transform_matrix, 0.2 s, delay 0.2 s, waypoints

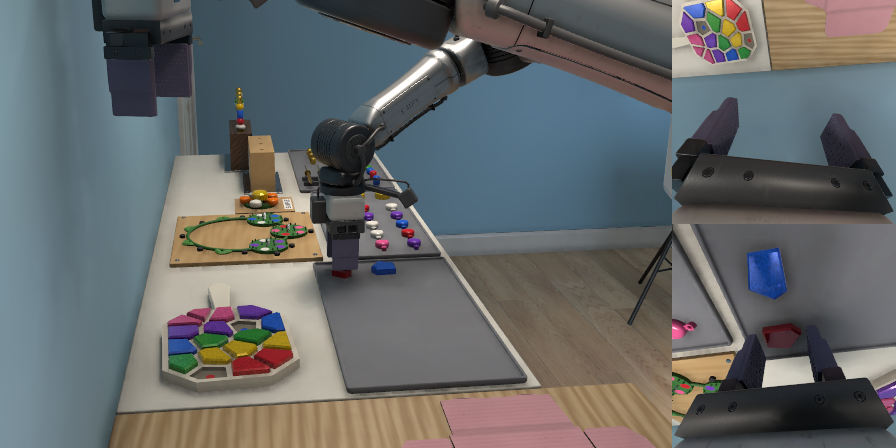R 500 -355 886, 0 0 -100, -28 96 0, 48. L 614 120 1211, 0 0 -100, 0 100 0, 94. Base. Camera 333 907 1345, 13 -94 -31, -99 -14 0
right matrix: -0.959 -0.282 0.004 0.500 -0.282 0.959 0.004 -0.355 -0.005 0.002 -1.000 0.886; gripper: 0.048
left matrix: -1.000 0.000 0.000 0.614 0.000 1.000 0.000 0.120 0.000 0.000 -1.000 1.211; gripper: 0.094
base: 0.000 0.000 0.000

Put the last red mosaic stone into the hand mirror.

right matrix: -0.957 -0.290 0.002 0.500 -0.290 0.957 0.001 -0.356 -0.002 0.000 -1.000 0.876
base: 0.000 -0.001 0.000
